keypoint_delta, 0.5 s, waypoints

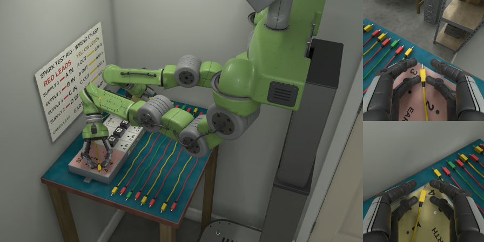R -117 1025 1398, 56 71 43, 61 0 -79, 23, tips 18 -20 147, 18 19 147, -18 20 147, -18 -19 147. L -282 1026 974, 13 71 -69, -98 1 -17, 24, tips 18 20 147, 18 -20 147, -18 -11 144, -18 12 144. Base. Camera 1092, 1 64 77, 100 -2 0

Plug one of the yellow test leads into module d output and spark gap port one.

R500500500497500503503500496t500500500i500500500m500500499r500499500 L500500500495500499504500501t500500500i500500500m500515493r500485493 B500500500
